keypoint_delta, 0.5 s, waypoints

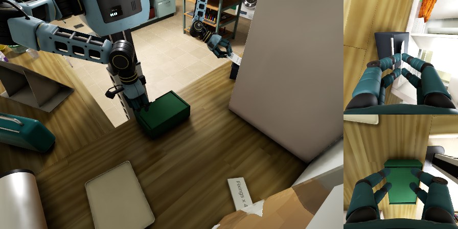R -162 489 463, 0 100 0, -61 0 79, 40, tips 19 -28 131, 19 28 131, -19 28 131, -19 -28 131. L 281 537 883, 79 50 -36, 46 -87 -20, 0, tips 19 7 130, 19 -5 129, -19 -5 130, -19 7 130. Base. Camera 656, -5 76 65, 100 6 0

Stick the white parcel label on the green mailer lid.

R501501499497499504503499497t500500500i500500500m500501500r500500500 L486456490500500499500500499t500491496i500512494m500513493r500486494 B500500500
